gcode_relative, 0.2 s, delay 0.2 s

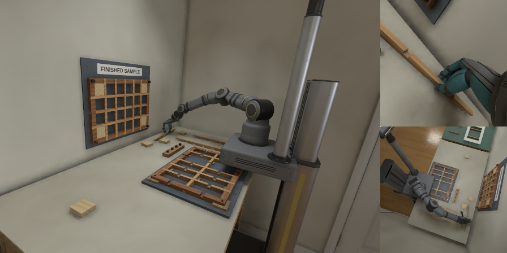R 666 -164 818, 0 0 -100, 100 9 0, 9, tips 13 27 105, 20 49 106, 6 49 106. Base. Camera -7 943 1236, 39 -88 -27, -90 -43 9

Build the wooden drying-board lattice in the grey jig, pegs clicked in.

G91 G1 X-0.1 Y0.1 Z7.6 A0.0 B0.0 C0.0 S0.0
M100 (thumb) 1.1 2.6 -1.3
M100 (index) -0.9 -1.4 -0.2
M100 (middle) 0.4 -2.1 -0.8
